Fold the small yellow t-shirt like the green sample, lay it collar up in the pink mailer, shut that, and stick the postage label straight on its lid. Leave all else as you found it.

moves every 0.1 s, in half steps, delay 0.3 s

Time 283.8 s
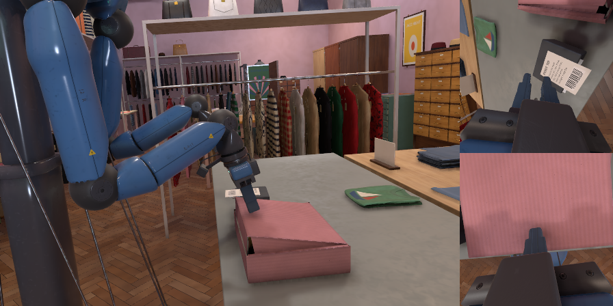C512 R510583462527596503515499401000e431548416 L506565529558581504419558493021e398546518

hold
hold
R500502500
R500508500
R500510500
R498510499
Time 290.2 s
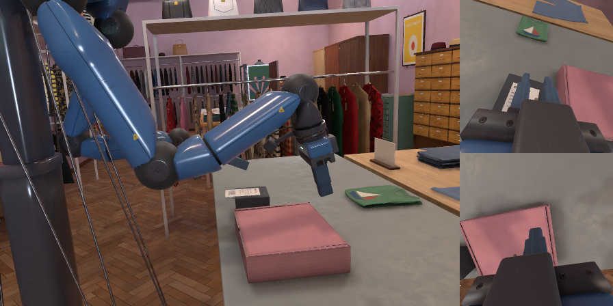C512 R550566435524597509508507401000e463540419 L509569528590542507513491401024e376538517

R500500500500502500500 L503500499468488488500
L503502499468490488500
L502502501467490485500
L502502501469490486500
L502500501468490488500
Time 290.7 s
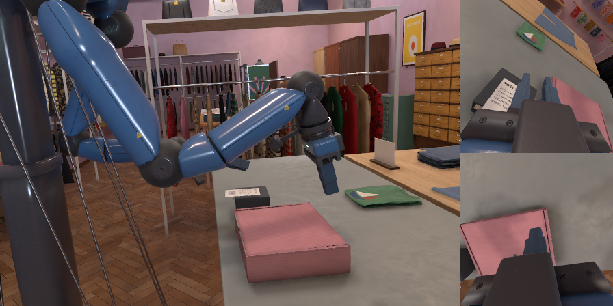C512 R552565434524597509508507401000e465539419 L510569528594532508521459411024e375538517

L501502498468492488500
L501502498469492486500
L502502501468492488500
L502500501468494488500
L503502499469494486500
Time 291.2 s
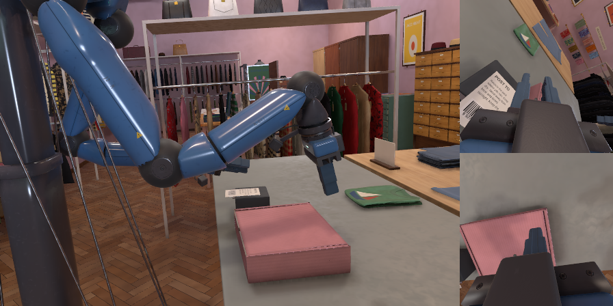C512 R552565434524597509507507401000e465539419 L510570528597522508521429433024e376538517

L501502498469496486500
L501502498469496489500
L502502501469496489500
L502500501470498487500
L500502500470498487500
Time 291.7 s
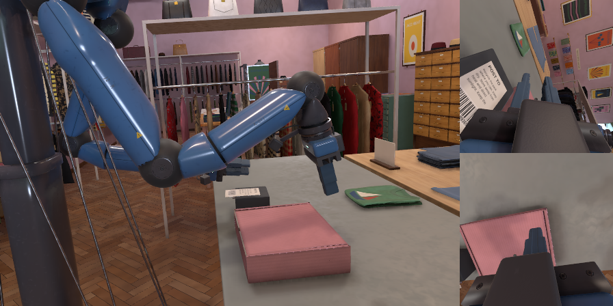C512 R552565434524597509507507401000e465539419 L511570528599513508515411456024e377538517

L502502501470498487500
L502502501471500490500
L502500501473500491500
L500500500485500494500
hold
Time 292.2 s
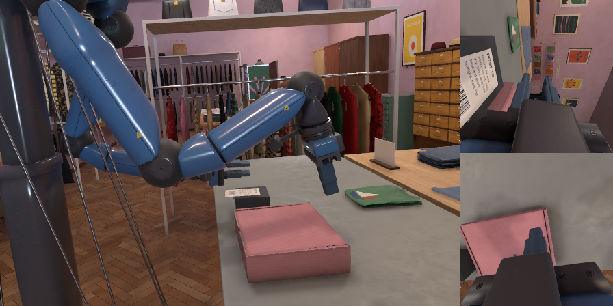C512 R552565434524597509507507401000e465539419 L511571528600503508504401487024e379539517

L500500500500500500500
hold
B499499500
B491499500
B476500500
L494496499 B461500500
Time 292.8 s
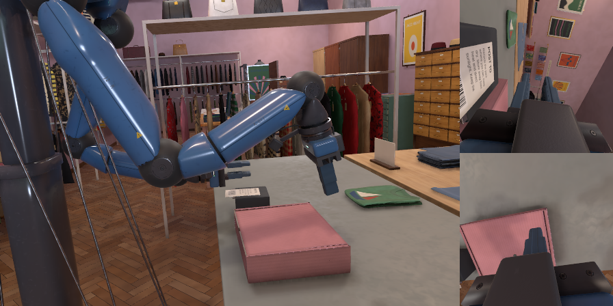C512 R552565434524597509507507401000e465539419 L511571528600500508500400496024e379540517

B452500500
R484488500 B452500500
B461500500
B477500500
hold
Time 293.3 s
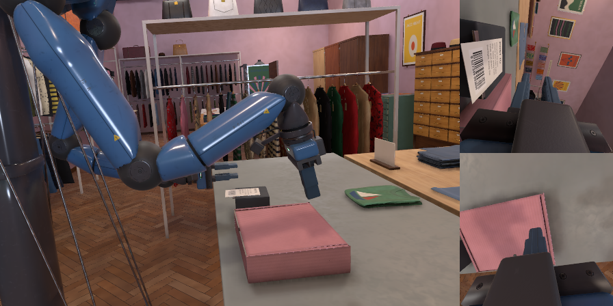C512 R538566433523597509507507401000e450539417 L498572527600500508501400496024e365540516

hold
hold
hold
hold
hold
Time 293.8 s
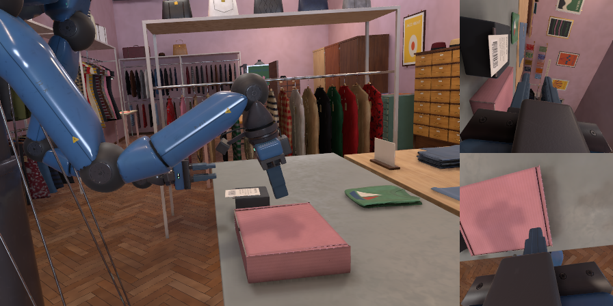C512 R525565432524597509507507401000e438539416 L485571526600500508500400496024e353540515

hold
hold
hold
hold
L497506501
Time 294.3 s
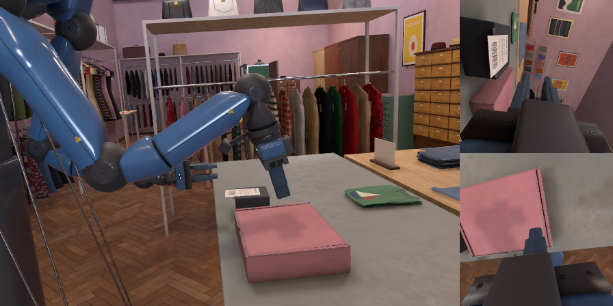C512 R525564432524597509507507401000e439539416 L484571526600500508500400496024e353540515

L495512501
L495522504498502499500
L498530508
L499536509497504501500
L499540509
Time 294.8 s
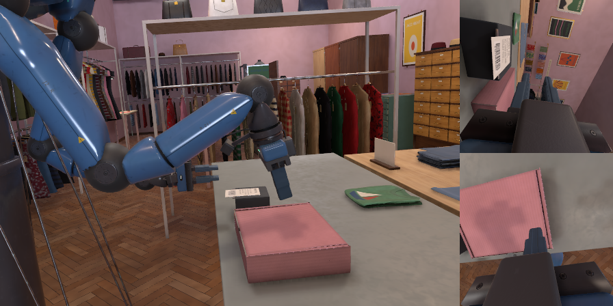C512 R526565432524597509507507401000e439539416 L485573526600500508500400496024e355540514

L498538508499504502500
L496534507498504499500
L498530508498504499500
L500528507497504501497
L505526507
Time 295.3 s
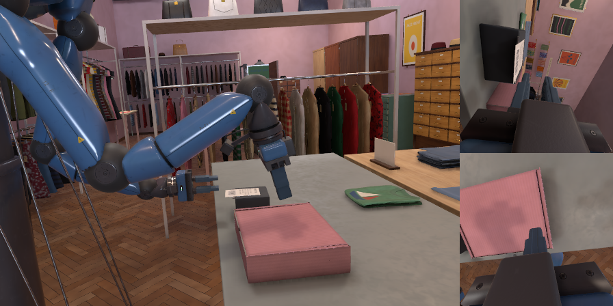C512 R526565432524597509507507401000e439539416 L485583528600500504500400498024e360542511

L508526507499504502500
L508520507500504500500
L507512504498502499500
L511508502
L516502500
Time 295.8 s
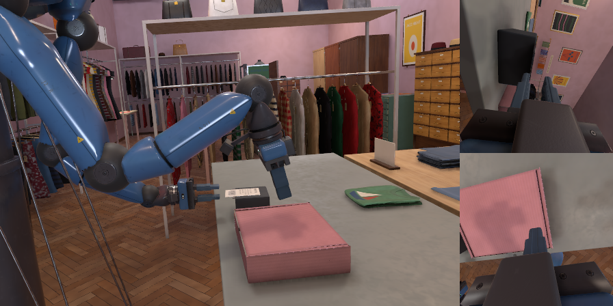C512 R526565432524597509507507401000e439539416 L485590530600500501500400500022e365544510

L521500500
L523502500
L526500499
L523500500
L516500500
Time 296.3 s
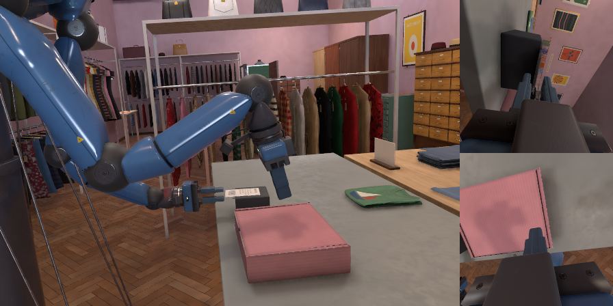C512 R526565432524597509507507401000e439539416 L489592531600500500500400500021e369545511

L510498499
L505500499
hold
hold
hold
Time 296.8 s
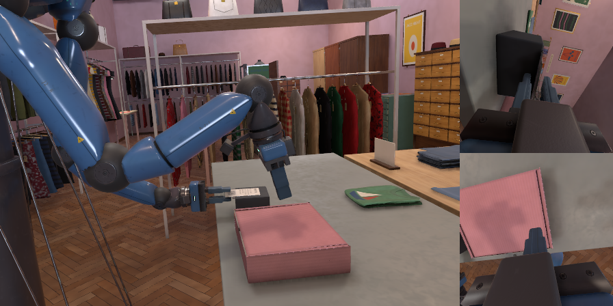C512 R526565432524597509507507401000e439539416 L494593531600500500500400501021e373546513

hold
hold
L497498501
hold
L499500502
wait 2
L500500500500500500479
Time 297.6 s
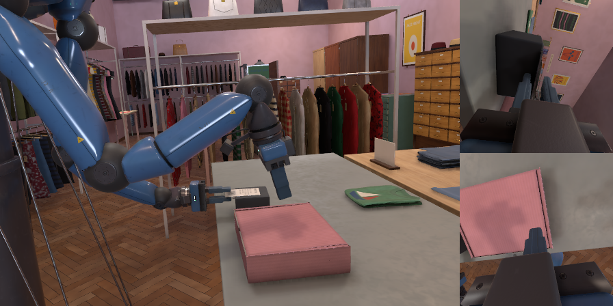C512 R526565432524597509507507401000e439539416 L494593531600500500500400500021e373546513

hold
hold
hold
hold
hold
hold
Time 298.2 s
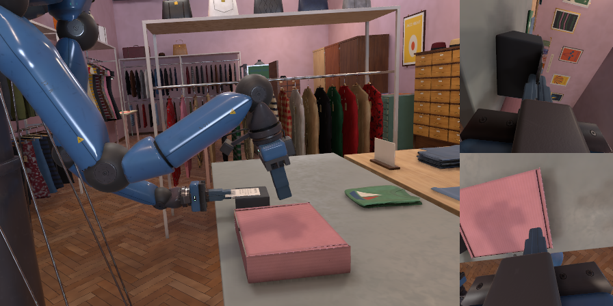C512 R526565432524597509507507401000e439539416 L495592531600499500499400500001e373546513

hold
L498502499
L498500499500500504500
hold
L498496499500500504500
L498494499
L497494501500500504500
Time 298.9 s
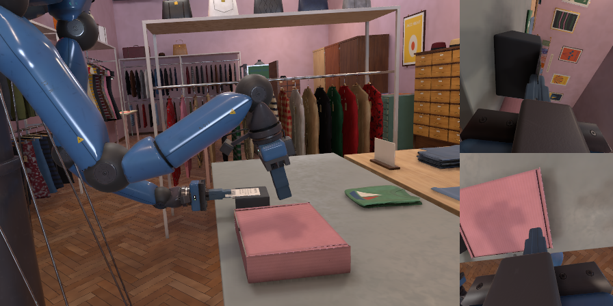C512 R526565432524597509507507401000e439539416 L495592531600500500500400500000e373546513

L497494501500500504500
L496494500500500504500
L496494500500500504500
L496494500499500506500
L496492500500500507500
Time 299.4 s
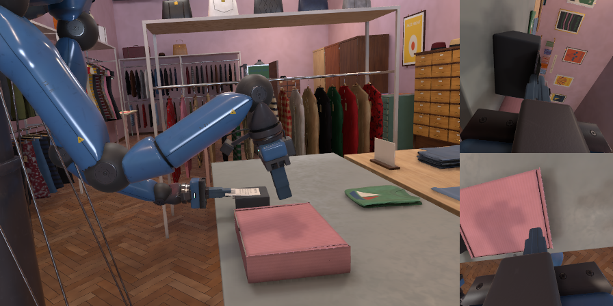C512 R526565432524597509507507401000e439539416 L495591531600504500504400500000e371545512

L496492500500500507500
L497492501500500504500
L496490500500500504500
L496490500500500507500
L496490500
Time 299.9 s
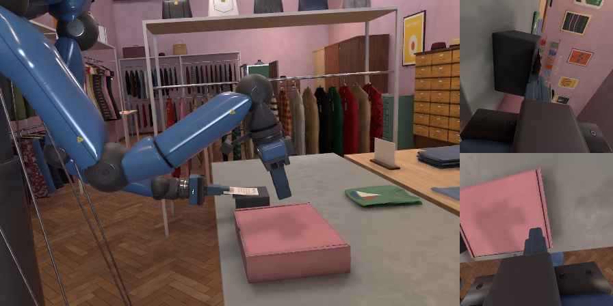C512 R526565432524597509507507401000e439539416 L493589531599511500511401500000e367544511

L497492501501500503500
hold
hold
hold
hold
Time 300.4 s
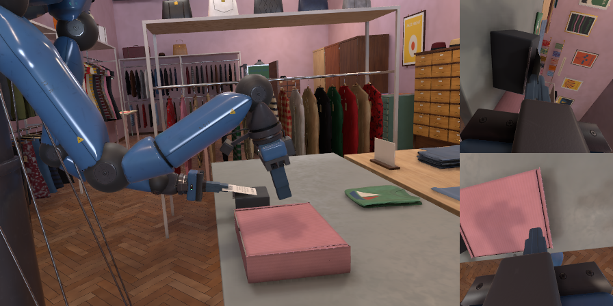C512 R526565432524597509507507401000e439539416 L492587531599515500515401500000e365544511

hold
L498496499499500497500
L498492499499500495500
L498490499500500493500
L498486499500500488500
L498484496501500487500
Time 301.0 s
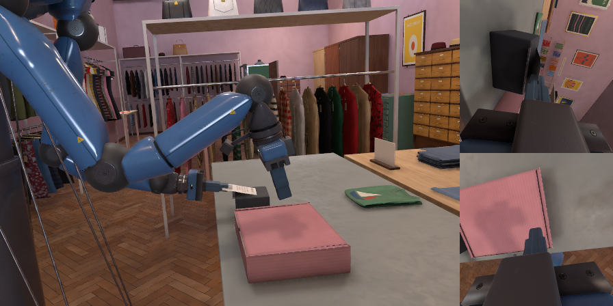C512 R526565432524597509507507401000e439539416 L492587531599514500514401500000e365544511

L497482498501498487500
L498484499500498488500
L499488497499500490500
L501492494500498493500
L503494488
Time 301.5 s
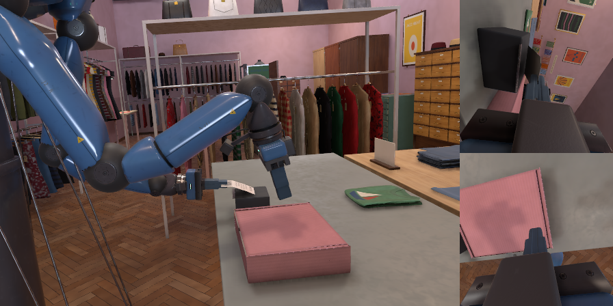C512 R526565432524597509507507401000e439539416 L492583530600504501504400500000e365544511

L504496481499498497500
L505496475
L506498469501500498500
L506498466501498498500
L508498463
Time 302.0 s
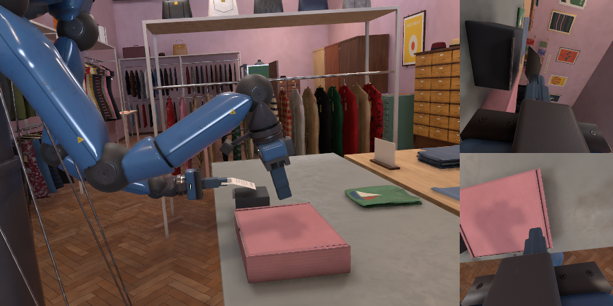C512 R526565432524597509507507401000e439539416 L492581528600498503498400501000e364544513

L511498462
L512498460
L514498457500498500500
L515500451
L518500446499498502500
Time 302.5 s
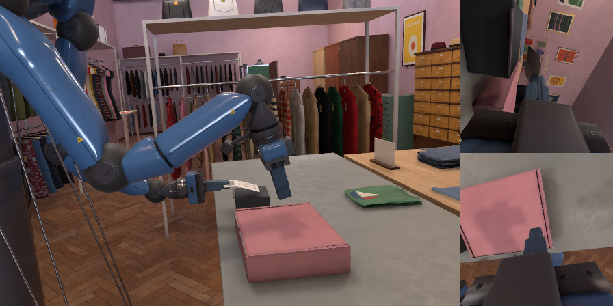C512 R526565432524597509507507401000e439539416 L494580518600497504497400500000e365544519

L520500442501498503500
L521500440500498504500
L525500438500498504500
L525500438500498504500
L524498440
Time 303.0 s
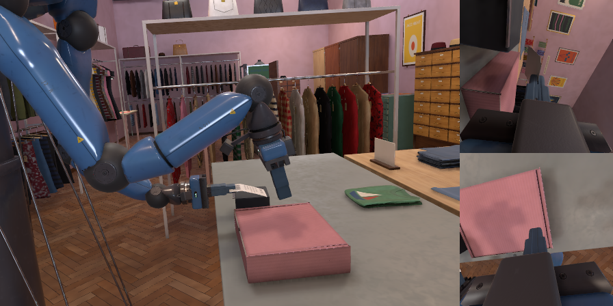C512 R526565432524597509507507401000e439539416 L499580504600498506498400500000e373546524

L523500441500500504500
L522500446500500504500
L522500450500500504500
L520498454500500504500
L519500456500500504500
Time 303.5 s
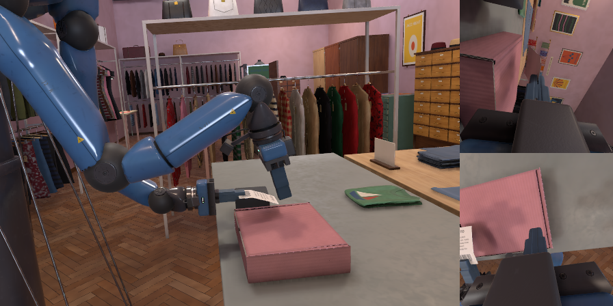C512 R526565432524597509507507401000e439539416 L506580486600502507502400501000e387548521

L521504457500500504500
L522504455500500504500
L521504459500498504500
L520506461500500504500
L518506464500500504500
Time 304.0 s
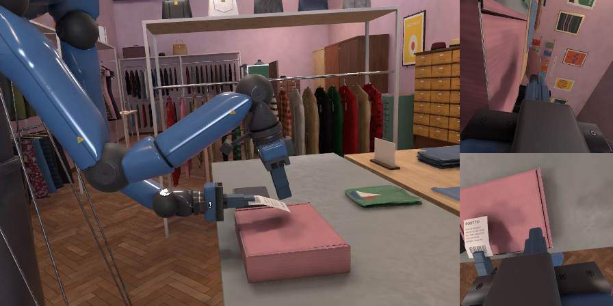C512 R526565432524597509507507401000e439539416 L512581475600506508505400501000e394548516

L514504471500500504500
L509504480
L507502488499500502500
hold
L501500498
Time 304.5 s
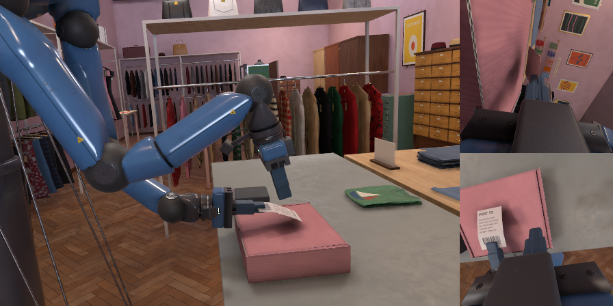C512 R526565432524597509507507401000e439539416 L517582465599509508509400501000e403547508

hold
hold
hold
R502500504 L502500501
R505502507 L504500500
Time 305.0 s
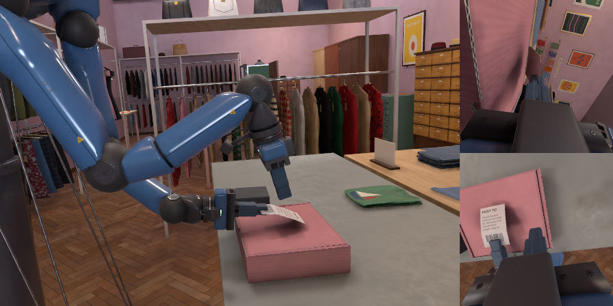C512 R526565432524597509507507401000e439539416 L518583463599510508510401502000e404546507

R510504515499500502500 L509502501502500501500
R514506520 L511504502
R518508524498500503500 L508506502
R518510529498500503500 L506506501
R520510533498500503500 L504504500
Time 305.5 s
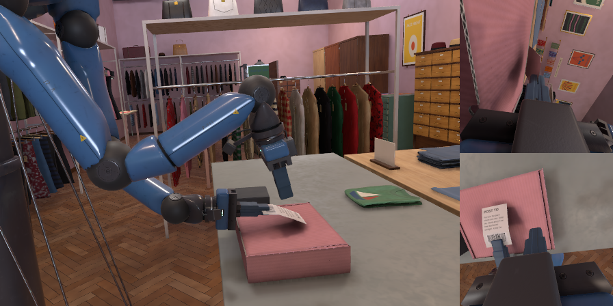C512 R527566434523597508507507401000e440538417 L519583463599511509511401501000e405546506

R522512534498500503500 L500504500
R521512535498500503500 L498506499
R518514533498498503500 L500506500
R516512532498498503500 L500504500
R514514531498500503500 L500506500501500503500
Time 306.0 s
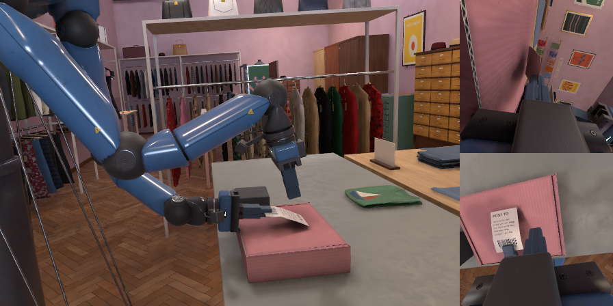C512 R533570444519598506507505400000e447534422 L521585463599511509511401501000e407546505

R512516530 L498506499
R511518529499500502500 L497506501500500504500
R510518531498500503500 L496506500500500504500
R509520533498498503500 L496506500500500504500
R510522531496498502500 L496508500499500506500
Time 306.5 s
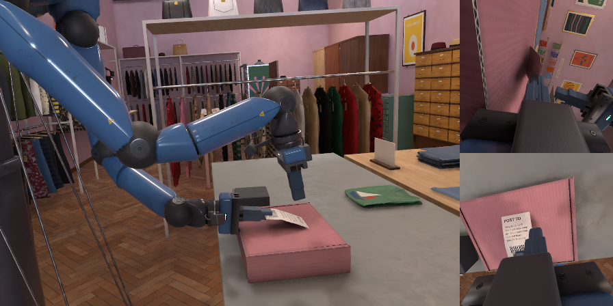C512 R537574452517599504508503400000e451530426 L521587463599512509512401501000e407545505

R508524530496500502500 L497506501499500506500
R506524529499500502500 L497504501499500506500
R505524524499500502500 L498504499500500507500
R503522518 L498506499500500507500
R502518513 L498504499499500506500
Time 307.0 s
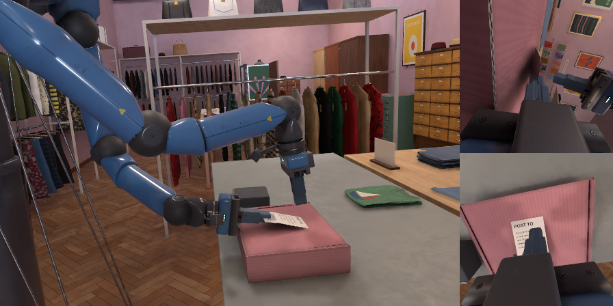C512 R539580460513599502508501400000e456525431 L520588463598517508517402501000e406546505

R500518507 L497504501499500506500
R500518504 L498504499500500504500
R500518504 L498502499500500504500
R498516503
R501512503 L499500502
